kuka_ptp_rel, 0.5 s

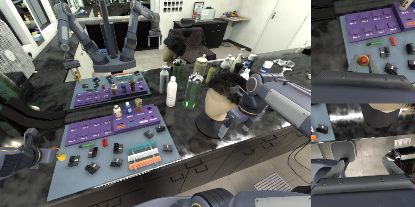R joints 2 -15 -21 107 -24 80 -21, 260 -419 244, 0 0 -100, 0 -100 0, 110. L joints -12 11 -37 120 36 21 -77, 456 313 120, 54 -17 -83, -31 -95 0, 27. Torso joints 582. Base. Camera 51 -24 682, 71 -22 -67, -29 -96 0

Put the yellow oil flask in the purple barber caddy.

L: PTP_REL {A1 -35.53, A2 9.76, A3 -15.62, A4 -7.28, A5 -17.78, A6 0.65, A7 43.92}
L: GRIP(23.5)
